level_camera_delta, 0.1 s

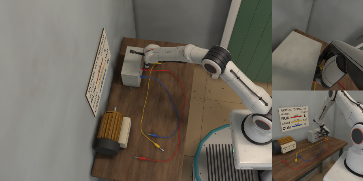R -45 1802 1093, -21 97 -10, 29 16 95, 0, tips 23 53 154, 26 79 157, 9 64 89, -14 61 80, -31 59 72. Base. Camera 1848, -6 89 45, 100 6 0

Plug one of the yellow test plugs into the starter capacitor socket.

R491499501501500500500t504518491i504481488m500500500r500500500l501500500 B500500500
